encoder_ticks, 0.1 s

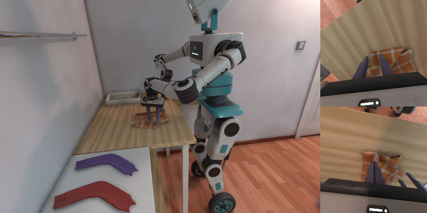R joints 69 35 -100 125 49 -82 98, 360 -94 827, 24 4 -97, 4 100 5, 3. L joints 65 25 -84 96 67 -84 -44, 432 63 819, 1 -5 -100, 91 -41 3, 40. Torso joints 399. Base. Camera 518 981 1322, -13 -91 -40, -98 17 -6
2834,2442,915,3467,2610,1119,3163,3,2782,2329,1089,3136,2813,1091,1551,40,399,0,0,2048

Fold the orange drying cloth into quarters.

2834,2442,915,3467,2610,1119,3163,0,2778,2326,1086,3131,2808,1095,1550,40,399,0,0,2048
